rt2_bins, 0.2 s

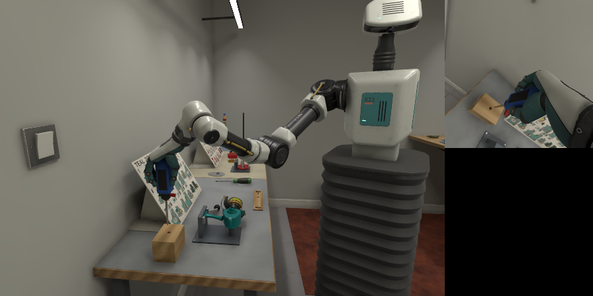R 593 -468 1044, -9 -10 -99, 58 -81 3, 35, tips 16 23 124, 22 72 125, 3 73 126, -13 72 121, -27 68 109. Base. Camera 1056 116 1300, -77 -60 -21, -61 79 -2

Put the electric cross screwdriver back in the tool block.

0 128 128 122 129 128 128 201 128 128 128 128 128 128 128 128 128 128 128 128 128 128 128 128 128 128
